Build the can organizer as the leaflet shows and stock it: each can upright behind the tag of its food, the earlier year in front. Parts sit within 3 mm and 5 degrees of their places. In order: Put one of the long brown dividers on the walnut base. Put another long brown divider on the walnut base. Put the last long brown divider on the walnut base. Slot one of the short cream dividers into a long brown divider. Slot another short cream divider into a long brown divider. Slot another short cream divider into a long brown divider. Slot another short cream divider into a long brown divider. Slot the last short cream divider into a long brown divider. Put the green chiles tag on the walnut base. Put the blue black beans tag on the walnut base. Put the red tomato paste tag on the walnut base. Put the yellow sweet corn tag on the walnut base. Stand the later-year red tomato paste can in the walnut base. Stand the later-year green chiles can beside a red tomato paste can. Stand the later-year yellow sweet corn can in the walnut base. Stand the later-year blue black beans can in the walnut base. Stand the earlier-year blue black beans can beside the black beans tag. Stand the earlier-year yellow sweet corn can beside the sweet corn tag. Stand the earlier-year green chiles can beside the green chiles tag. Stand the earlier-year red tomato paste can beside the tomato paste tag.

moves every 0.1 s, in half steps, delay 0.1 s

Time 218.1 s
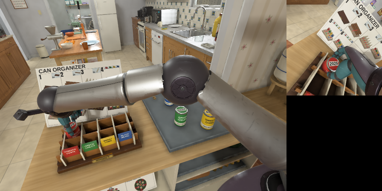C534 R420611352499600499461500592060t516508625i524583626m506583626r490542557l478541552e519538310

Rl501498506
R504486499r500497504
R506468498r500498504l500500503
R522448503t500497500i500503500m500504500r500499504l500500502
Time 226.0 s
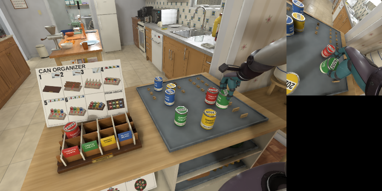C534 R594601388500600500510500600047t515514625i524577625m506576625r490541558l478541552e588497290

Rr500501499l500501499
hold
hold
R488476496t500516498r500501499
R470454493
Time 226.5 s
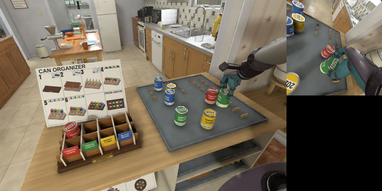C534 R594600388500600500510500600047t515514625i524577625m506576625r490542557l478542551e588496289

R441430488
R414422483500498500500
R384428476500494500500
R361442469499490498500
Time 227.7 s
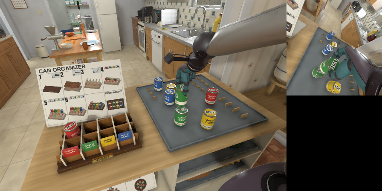C534 R532585376500600500491500600047t515514625i524577625m506576625r490542556l478542551e587496286

R327498463501480502500
R327498463501482502500
R329498463499482503500
R329498463498482501500t502516497r499501500
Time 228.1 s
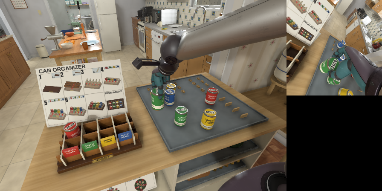C534 R505585371500600500481500598047t515514625i524577625m506576625r490542556l478542551e579498296

R329498463498480501500
R329498463500480500500
R329498463501480502500
R332498464501482502500
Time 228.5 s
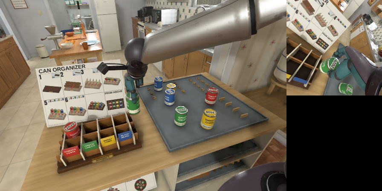C534 R479585365501600499471501596047t516514624i524577625m506576625r490543556l478542551e565503305

R332500464501482502500
R336504464501482502500
R349512466501486502500
R365522469501490502500
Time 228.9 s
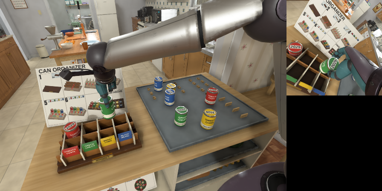C534 R453586360501600499463501593047t516514624i524577625m506576625r490543556l478542551e549512311

R392536475
R418546481
R447548488
R468544492t500515498m500492498
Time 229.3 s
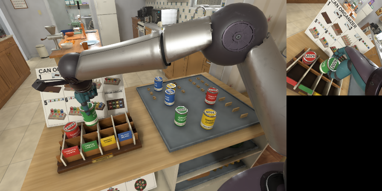C534 R438593357500600499461501592047t516514624i524577625m506576625r490543556l478542551e536521312

R484530495
hold
hold
hold
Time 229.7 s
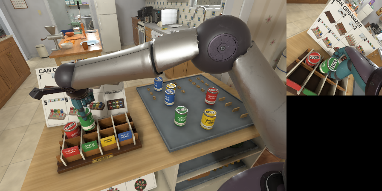C534 R435597357500600499461501592047t515514624i524577625m506576625r490543556l478542551e534523313

hold
hold
hold
R506496498
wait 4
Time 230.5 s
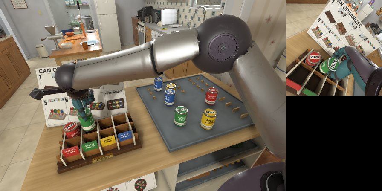C534 R436597357500600499461501592047t515514624i524577625m506576625r490543556l478542551e534523313

R504500499
R504506499
R502512499501500502500
R502518499e497508509
R502530499
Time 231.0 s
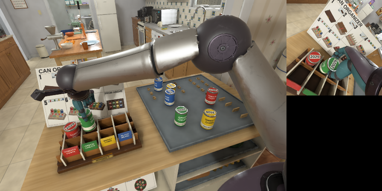C534 R436599357499600500461500592047t515514624i524577625m506576625r490543556l478542551e534523313

R504542499
R504552501
R504554499
R504548499
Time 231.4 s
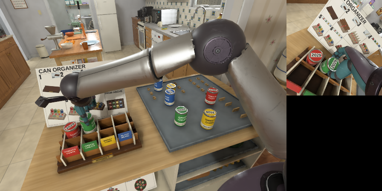C534 R436606357499600500461500592047t515514624i524577625m506576625r490543556l478542551e532525314

R504538499
R504522499
hold
hold
